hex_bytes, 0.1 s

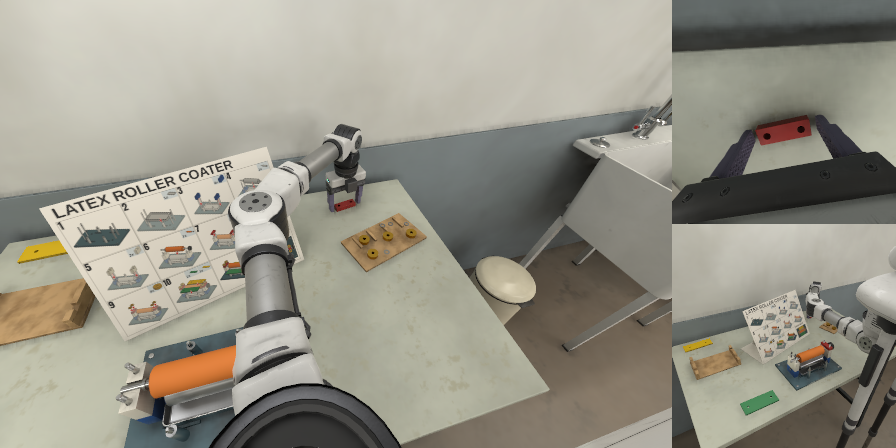R 29 564 655, 0 100 0, 90 0 43, 84. Base. Head -15 45. Camera 580, 0 71 71, 100 0 0

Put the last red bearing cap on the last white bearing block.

8008008008008008007F0800800800800800
